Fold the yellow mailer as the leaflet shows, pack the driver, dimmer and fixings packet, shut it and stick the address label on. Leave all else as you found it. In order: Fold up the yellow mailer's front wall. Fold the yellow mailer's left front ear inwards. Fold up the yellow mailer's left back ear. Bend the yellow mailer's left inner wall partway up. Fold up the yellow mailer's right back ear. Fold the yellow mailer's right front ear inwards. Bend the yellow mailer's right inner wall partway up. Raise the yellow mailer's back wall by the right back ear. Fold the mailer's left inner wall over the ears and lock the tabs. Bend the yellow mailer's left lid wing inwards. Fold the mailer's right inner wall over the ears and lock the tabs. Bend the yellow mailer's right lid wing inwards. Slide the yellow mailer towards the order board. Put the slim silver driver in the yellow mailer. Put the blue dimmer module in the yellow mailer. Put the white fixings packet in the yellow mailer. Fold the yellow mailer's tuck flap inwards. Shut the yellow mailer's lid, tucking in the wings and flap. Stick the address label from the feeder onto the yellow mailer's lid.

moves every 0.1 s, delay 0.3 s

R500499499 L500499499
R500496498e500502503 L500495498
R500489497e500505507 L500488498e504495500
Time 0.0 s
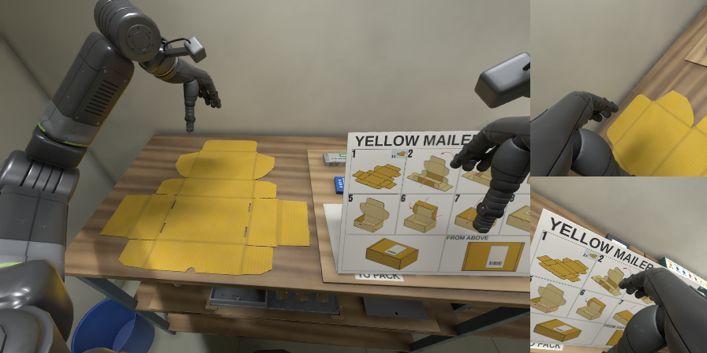C544 R572558306500600500536500593096t515488623i521606624m504606625r487607622l472604602e628525240 L462565376500600500465500406096t515512623i521394624m504394625r487393622l472396602e403564317 E522540

R500480497501500500500e500503509 L500478497501500500500e506489500
R500473498e498499510 L500473497e508484500
R500471498e496494509 L500470498e508480500
R500474499e496492507 L500474499e507480500
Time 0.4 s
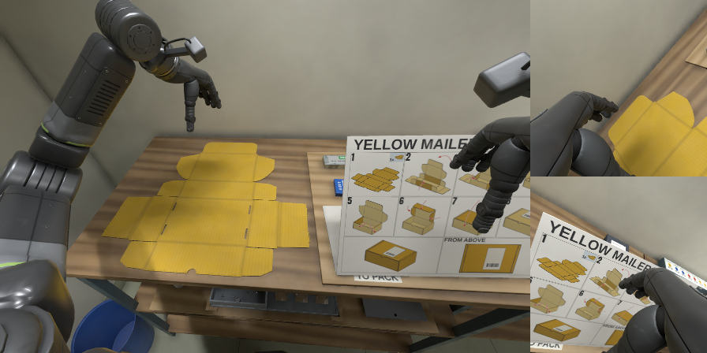C544 R572557306500600500536500593096t515488623i521606624m504606625r487607622l472604602e629528242 L462565376500600500465500406096t515512623i521394624m504394625r487393622l472396602e404564317 E522540

R500478500e496492506 L501478500e506482499
R501479500e497493506 L501479500e505482499
R501480500e496494507 L501480500e505483499
R501485499e496498507 L500485499e504486498
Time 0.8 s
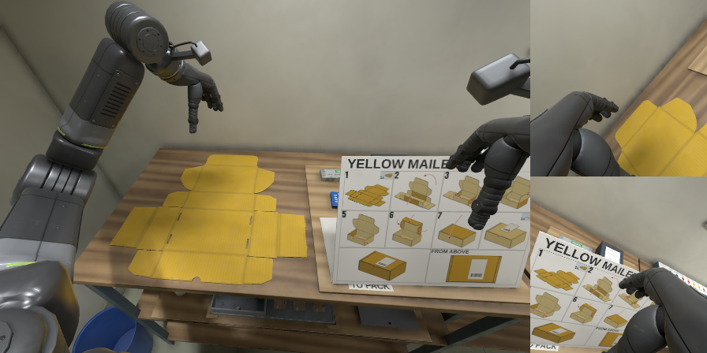C542 R573556310500600501536499593096t515488623i521606624m504606625r487607622l472604602e629536249 L464563380500600501464501407096t515512623i521394624m504394625r487393622l472396602e408567322 E522540

R501494499e497504506 Le503494498
R500499499e497505505 L501498499500500500500
R500500499499500500500
hold
